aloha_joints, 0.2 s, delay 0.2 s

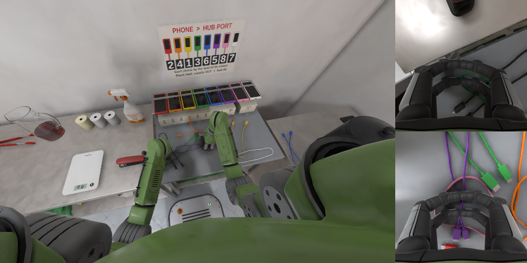R joints -2 -5 19 97 139 142 133, 441 -131 2, 1 22 -97, 100 -4 0, 0, tips 18 -5 130, 18 4 131, -18 5 130, -18 -8 130. L joints -21 -36 54 86 122 129 -53, 375 140 1, 9 18 -98, 91 -43 0, 0, tips 18 3 130, 18 -6 131, -18 -6 130, -18 6 130. Torso joints 706. Base. Camera 98 -14 738, 52 -11 -85, -20 -98 0
[-0.362, -0.631, 0.943, 1.506, 2.125, 2.248, -0.933, 0.00, 0.018, 0.003, 0.130, 0.018, -0.006, 0.131, -0.018, -0.006, 0.130, -0.018, 0.006, 0.130, -0.030, -0.085, 0.331, 1.692, 2.418, 2.471, 2.328, 0.00, 0.018, -0.005, 0.130, 0.018, 0.004, 0.131, -0.018, 0.005, 0.130, -0.018, -0.008, 0.130, 0.706, 0.000, 0.000, 0.000]

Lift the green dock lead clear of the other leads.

[-0.288, -0.717, 1.024, 1.561, 2.105, 2.297, -1.075, 0.00, 0.018, -0.020, 0.109, 0.018, 0.030, 0.096, -0.018, 0.027, 0.097, -0.018, -0.028, 0.097, -0.028, -0.084, 0.328, 1.691, 2.424, 2.467, 2.329, 0.00, 0.018, 0.018, 0.108, 0.018, -0.030, 0.096, -0.018, -0.027, 0.097, -0.018, 0.026, 0.097, 0.706, 0.000, 0.000, 0.000]
